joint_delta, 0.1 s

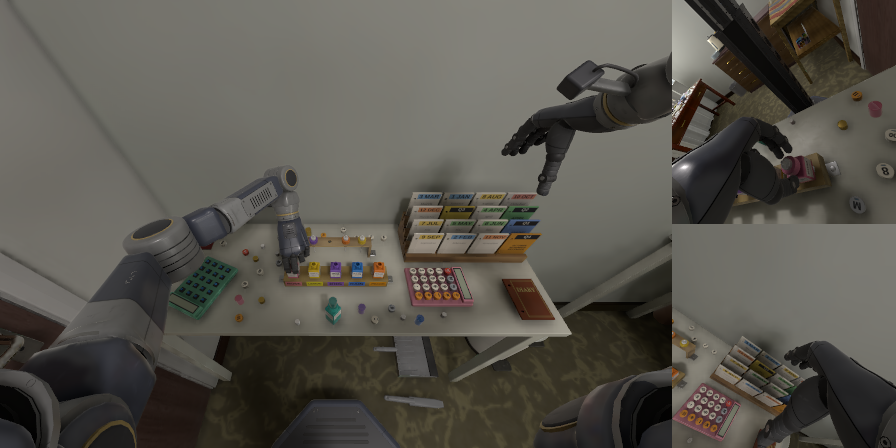R joints 68 92 -50 96 80 -96 24, 484 -343 434, 0 0 -100, 100 0 0, 96, tips 15 -12 123, 21 106 124, 4 106 125, -13 107 122, -28 104 102. L joints 12 71 -83 37 97 -108 -139, 500 127 99, 0 0 -100, 97 24 0, 31, tips 15 -23 125, 24 -70 126, 6 -70 125, -10 -41 62, -22 -40 56. Torso joints 635. Base. Head 0 48. Camera 113 -1 694, 67 0 -74, 0 -100 0

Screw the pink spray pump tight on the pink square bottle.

L502499501502500501505501t500500500i500500500m500500500r500500501l501501502 B500500500 E500500
